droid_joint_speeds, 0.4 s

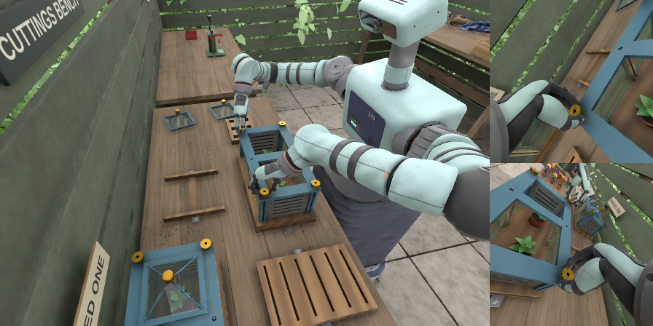R joints 60 61 -26 115 -121 95 147, 476 -155 169, -1 0 -100, 45 89 0, 20, tips 11 23 104, 20 55 106, 5 55 105. L joints 120 76 -102 130 -129 64 -124, 476 148 169, 0 1 -100, -96 28 0, 19, tips 15 -24 104, 21 -54 106, 5 -57 105. Torso joints 196. Base. Camera 615 562 690, -14 -71 -69, -98 21 -1

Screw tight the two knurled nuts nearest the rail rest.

[0.60, -0.14, -0.62, -0.87, 0.80, 0.73, -2.65, 0.69, 0.001, -0.006, 0.002, 0.000, 0.007, 0.000, 0.000, 0.008, 0.001, 0.25, -0.71, -0.06, -0.24, -0.23, 1.60, 1.51, 0.69, 0.001, 0.009, 0.000, 0.000, -0.007, -0.001, 0.000, -0.005, 0.001, -0.003, 0.000, 0.000, 0.000]
